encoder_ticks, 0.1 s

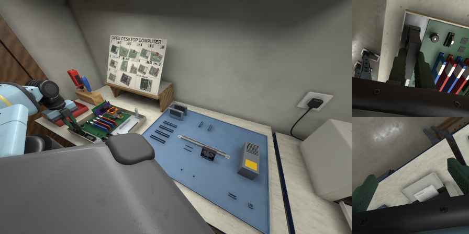R joints 28 117 39 113 -49 108 -140, 331 -374 400, 0 0 -100, 0 100 0, 110. L joints 124 135 -98 92 87 -86 -108, 63 736 73, 1 0 -100, 91 41 0, 14. Torso joints 377. Base. Head 49 41. Camera 181 63 506, 49 56 -66, 75 -66 0
2363,3377,2486,3338,1492,3278,456,110,3461,3585,936,3099,3033,1072,816,14,377,0,0,2048,2603,2518

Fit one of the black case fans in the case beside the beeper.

2363,3377,2486,3338,1492,3278,456,110,3468,3584,914,3096,3029,1089,816,0,377,0,0,2048,2602,2518
